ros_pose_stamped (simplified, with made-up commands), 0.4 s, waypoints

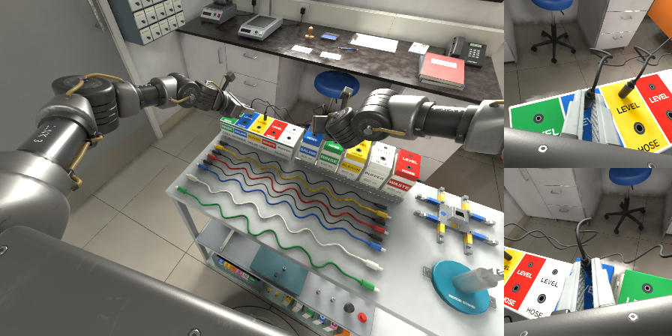R 730 -7 150, 78 25 -58, 30 -95 0, 11. L 777 256 102, 64 -50 -58, -61 -79 0, 11. Base. Camera 118 24 616, 60 20 -78, 32 -95 0
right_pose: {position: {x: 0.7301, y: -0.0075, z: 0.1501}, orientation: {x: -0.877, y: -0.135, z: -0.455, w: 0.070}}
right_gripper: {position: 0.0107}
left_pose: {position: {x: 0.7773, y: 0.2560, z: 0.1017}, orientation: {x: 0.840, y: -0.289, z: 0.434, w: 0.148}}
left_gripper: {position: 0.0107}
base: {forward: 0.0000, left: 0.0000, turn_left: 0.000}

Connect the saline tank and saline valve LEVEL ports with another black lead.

right_pose: {position: {x: 0.7329, y: -0.0077, z: 0.1235}, orientation: {x: -0.889, y: -0.140, z: -0.431, w: 0.067}}
right_gripper: {position: 0.0000}
left_pose: {position: {x: 0.7803, y: 0.2543, z: 0.0739}, orientation: {x: 0.850, y: -0.292, z: 0.415, w: 0.142}}
left_gripper: {position: 0.0000}
base: {forward: 0.0001, left: 0.0000, turn_left: 0.000}
